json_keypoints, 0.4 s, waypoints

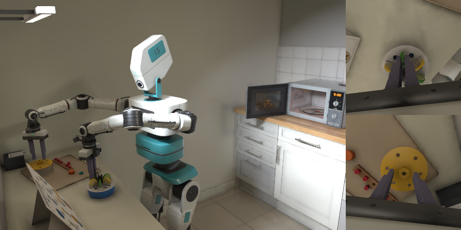R 560 -481 105, 0 0 -100, 71 -70 0, 49. L 433 -63 85, 0 0 -100, -86 -51 0, 8. Base. Camera 1006 1203 778, -64 -72 -27, -74 67 -3
{"right": {"points": [559.5, -481.8, 225.2, 535.4, -457.0, 105.2, 584.6, -505.7, 105.2]}, "left": {"points": [432.5, -62.3, 204.8, 420.5, -69.6, 84.8, 444.6, -55.5, 84.8]}, "base": [0.0, 0.0, 0.000]}

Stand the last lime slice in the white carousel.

{"right": {"points": [559.0, -482.1, 225.6, 535.1, -457.4, 105.6, 584.3, -506.0, 105.7]}, "left": {"points": [432.5, -62.2, 200.3, 415.2, -72.4, 80.3, 449.9, -52.5, 80.3]}, "base": [-0.2, 0.0, 0.000]}
